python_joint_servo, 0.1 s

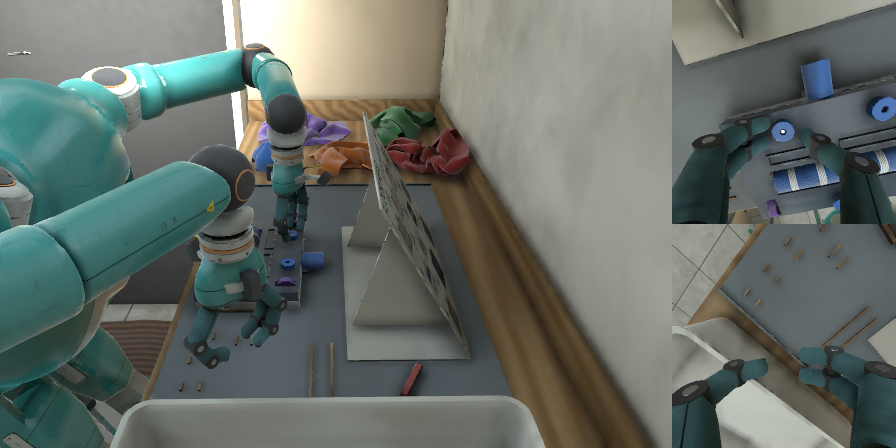R joints 96 96 -60 131 104 -89 14, 379 -281 133, 0 0 -100, 69 73 0, 29, tips 0 -24 130, 12 22 130, -12 22 131. L joints 103 66 -73 122 -88 86 -28, 419 143 67, -1 -1 -100, -31 -95 1, 30, tips 0 24 145, 12 -23 147, -12 -23 146. Torso joints 401. Base. Camera 490 -807 606, 2 87 -49, 100 -2 0
right.servo_j([1.679, 1.668, -1.044, 2.295, 1.819, -1.548, 0.242])
right.gripper.move(0.029)
right.move_thumb(0.000, -0.024, 0.130)
right.move_index(0.012, 0.022, 0.130)
right.move_middle(-0.012, 0.022, 0.131)
left.servo_j([1.792, 1.150, -1.268, 2.137, -1.533, 1.497, -0.490])
left.gripper.move(0.030)
left.move_thumb(0.000, 0.024, 0.145)
left.move_index(0.012, -0.023, 0.147)
left.move_middle(-0.012, -0.023, 0.146)
torso.move(0.401)
base.move(0.000, 0.000, 0.000)

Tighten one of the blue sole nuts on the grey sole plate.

right.move_index(0.012, 0.023, 0.130)
right.move_middle(-0.012, 0.023, 0.130)
left.servo_j([1.786, 1.148, -1.258, 2.137, -1.539, 1.500, 0.025])
left.gripper.move(0.031)
